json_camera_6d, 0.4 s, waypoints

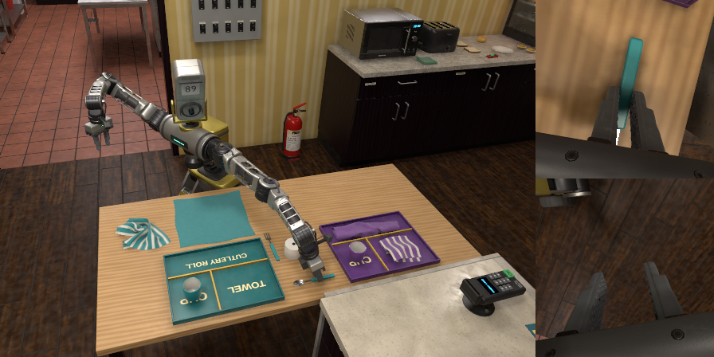R -732 -148 1858, -5 81 58, -52 48 -71, 40. L 185 354 1511, 32 77 55, 28 47 -83, 13. Base. Camera 1178, 4 -81 -58
{"right": {"position": [-0.732, -0.148, 1.858], "rotation": [0.851, 0.337, -0.403, -0.523, 0.478, -0.705], "gripper": 0.040}, "left": {"position": [0.185, 0.354, 1.511], "rotation": [0.905, -0.420, 0.069, 0.284, 0.473, -0.834], "gripper": 0.013}, "base": [0.000, 0.000, 0.000]}

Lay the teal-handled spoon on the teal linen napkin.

{"right": {"position": [-0.732, -0.148, 1.858], "rotation": [0.851, 0.338, -0.402, -0.523, 0.478, -0.705], "gripper": 0.040}, "left": {"position": [0.169, 0.300, 1.494], "rotation": [0.911, -0.409, 0.053, 0.266, 0.485, -0.833], "gripper": 0.009}, "base": [0.000, 0.000, 0.000]}
